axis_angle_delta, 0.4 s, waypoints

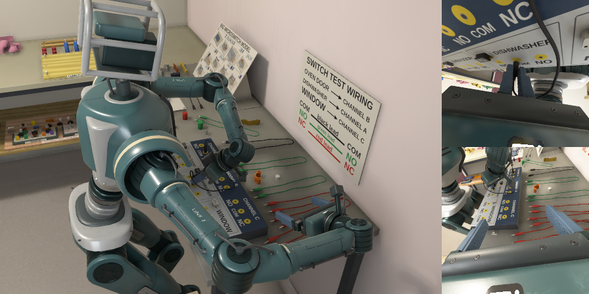R 404 -327 991, -16 92 -36, 98 17 0, 110. L 225 -3 889, -54 44 -71, -65 -76 2, 11. Base. Camera -98 -1016 1750, 31 76 -57, 93 -35 3

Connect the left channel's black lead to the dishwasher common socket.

right position: 0.0 0.0 -0.1
left position: 0.0 0.0 -1.4; rotation: -0.59 -0.76 0.26 0.4; gripper: 0.0
base: 0.0 0.0 0.0
